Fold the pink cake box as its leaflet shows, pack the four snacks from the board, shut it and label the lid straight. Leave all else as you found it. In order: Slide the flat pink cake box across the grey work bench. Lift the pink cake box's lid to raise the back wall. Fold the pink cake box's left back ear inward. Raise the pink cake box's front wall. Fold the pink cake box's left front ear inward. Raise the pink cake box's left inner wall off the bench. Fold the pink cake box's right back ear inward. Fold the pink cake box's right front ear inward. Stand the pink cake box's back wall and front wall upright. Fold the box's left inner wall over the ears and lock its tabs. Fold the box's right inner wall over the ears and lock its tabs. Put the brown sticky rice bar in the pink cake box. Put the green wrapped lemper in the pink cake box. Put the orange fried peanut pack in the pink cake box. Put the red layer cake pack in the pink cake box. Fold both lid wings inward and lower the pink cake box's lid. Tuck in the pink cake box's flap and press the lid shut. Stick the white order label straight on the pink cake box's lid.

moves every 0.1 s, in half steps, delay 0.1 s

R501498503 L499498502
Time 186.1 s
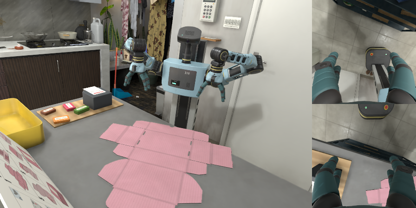C524 R485598533500600500592500460112t519434631i519566631m481566631r481434631e470557607 L586599514500600500408500540112t519566631i519434631m481434631r481566631e651560551

R501496503 L499496502
R499490502e501492498 L501490503e498492499
R499482502e501482498 L501482503e498482499
R499470502e499470497 L501470503e498470499
R501460503e499462497 L499460502e498460499
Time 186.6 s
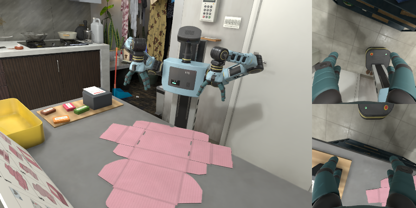C524 R485597533500600500592500460112t519434631i519566631m481566631r481434631e470556607 L586597514500600500408500540112t519566631i519434631m481434631r481566631e651559551

R501450503e501454498 L499450502e496452498
R501440503e504450497 L499440502e496446500
R499438502e504448497 L501436503e496446500
R499438502e504448497 L500438504e496446498
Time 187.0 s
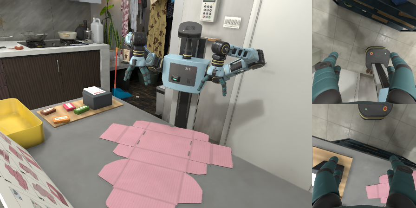C524 R485589533500600500592500460112t519434631i519566631m481566631r481434631e470548607 L586589514500600500408500540112t519566631i519434631m481434631r481566631e651551551

R498444504e501448498 L501444503e498446499
R501446503e501448498 L499448502e498446499
R501448503e501448498 L499448502e498446499
R501446503e501448498 L499446502e496448498
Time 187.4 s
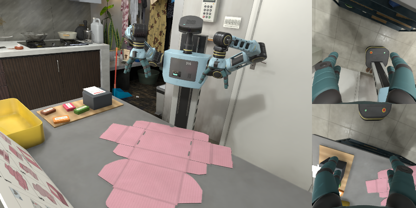C524 R485579533500600500592500460112t519434631i519566631m481566631r481434631e470539607 L586579514500600500408500540112t519566631i519434631m481434631r481566631e651542551

R501448503e501450498 L501446503e498448499
R498446504e501450498 L501446503e498448499
R499448502e501450498 L501448503e498448499
R499446502e501450498 L499446502e496448498
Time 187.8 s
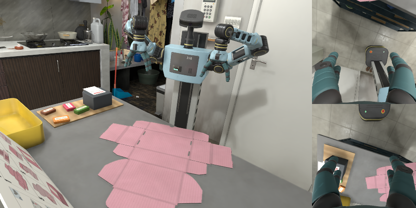C524 R485570533500600500592500460112t519434631i519566631m481566631r481434631e470530607 L586570514500600500408500540112t519566631i519434631m481434631r481566631e651533551

R501448503e501450498 L498448504e497448496
R501446503e501448498 L498446504e496448498
R500448504e501448498 L501448503e498448499
R500446504e501450498 L501446503e498448499
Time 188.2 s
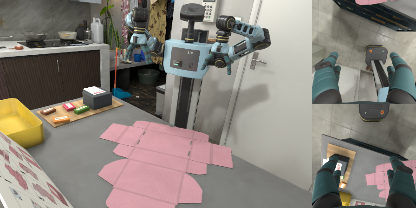C524 R485560533500600500592500460112t519434631i519566631m481566631r481434631e470521607 L586561514500600500408500540112t519566631i519434631m481434631r481566631e651524551

R501450503e499452497 L501448503e498450499
R499448502e502450496 L499448502e496448498
R499448502e502450496 L499448502e496448498
R499448502e501450498 L499448502e496448498
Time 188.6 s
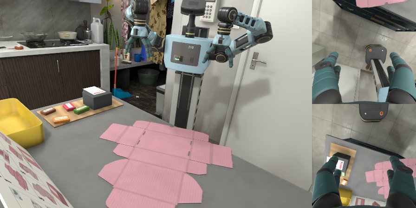C524 R485552533500600500592500460112t519434631i519566631m481566631r481434631e470512607 L586552514500600500408500540112t519566631i519434631m481434631r481566631e651515551

R500450504e499450497 L500448504e499450497
R500448504e501448498 L500446504e498448499
R500448504e501450498 L501448503e498448499
R499446502e502450496 L501448503e496448498
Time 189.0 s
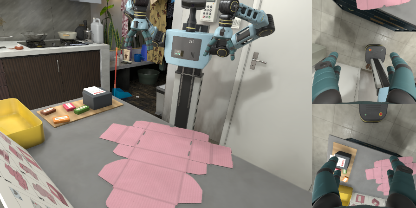C524 R485543533500600500592500460112t519434631i519566631m481566631r481434631e470503607 L586543514500600500408500540112t519566631i519434631m481434631r481566631e651506551

R499446502e502450496 L499448502e496448498
R499450502e502450496 L499448502e499448497
R501456503e498450499 L499454502e499450497
R501466503e496458498 L500464504e501456498
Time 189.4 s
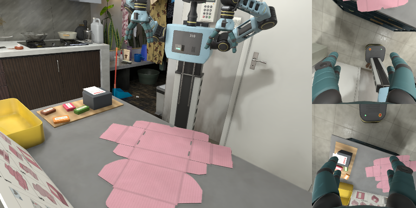C524 R485534533500600500592500460112t519434631i519566631m481566631r481434631e470494607 L586534514500600500408500540112t519566631i519434631m481434631r481566631e651497551

R500476504e498472499 L500476504e501470498
hold
hold
hold
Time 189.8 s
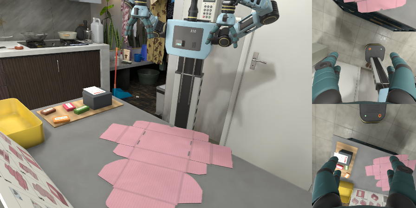C524 R485529533500600500592500460112t519434631i519566631m481566631r481434631e469488607 L586530514500600500408500540112t519566631i519434631m481434631r481566631e651491551

hold
B503504498
B508510495
B514518490
R505500494 B519525487
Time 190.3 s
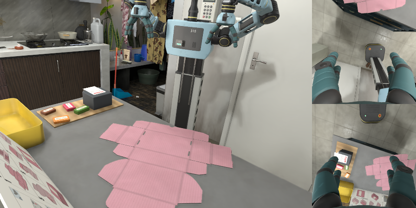C524 R485529533500600500591500459112t519434631i519566631m481566631r481434631e470488606 L586529513500600500409500541112t519566631i519434631m481434631r481566631e652491548

B524533483
B529538480
B534543477
B538548475
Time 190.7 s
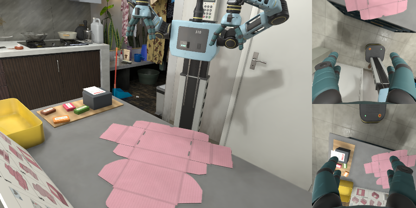C524 R488529522500600500589500455112t519434631i519566631m481566631r481434631e477488596 L588529497500600500411500545112t519566631i519434631m481434631r481566631e655491530

B540552473
B542554472
B544555471
B544556470
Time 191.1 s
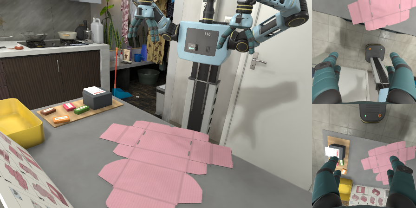C524 R492529504500600500586500448112t519434631i519566631m481566631r481434631e487488580 L590529472500600500414500552112t519566631i519434631m481434631r481566631e659491500

B544556470
B543555471
B541553473
B538549474
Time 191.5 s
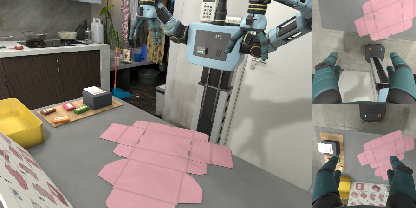C524 R495529485500600500581500441112t519434631i519566631m481566631r481434631e496488561 L589529444500600500419500559112t519566631i519434631m481434631r481566631e661491466

B535545476
B531540479
B526534483
B521527486
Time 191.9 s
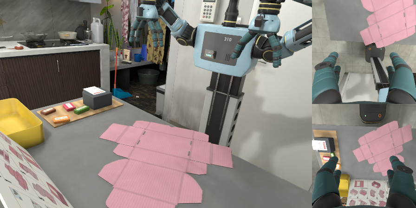C524 R496529468500600501576500435112t519434631i519566631m481566631r481434631e502488545 L587529421500600500424500565112t519566631i519434631m481434631r481566631e660491439

B516521489
B510513493
B504506497
hold
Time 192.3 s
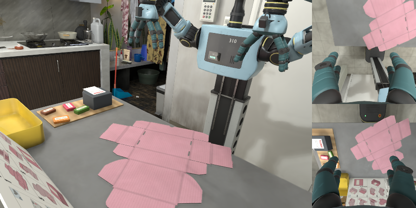C524 R496529461500600501574500433112t519434631i519566631m481566631r481434631e504488537 L585530410500600500426500567112t519566631i519434631m481434631r481566631e659491425

hold
hold
hold
hold
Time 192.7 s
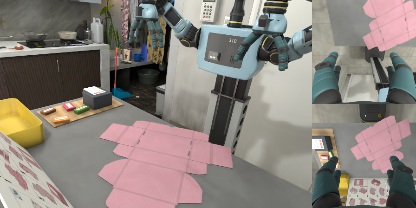C524 R496529462500600500574500433112t519434631i519566631m481566631r481434631e505488536 L585529411500600500426500567112t519566631i519434631m481434631r481566631e659491425

hold
hold
hold
hold
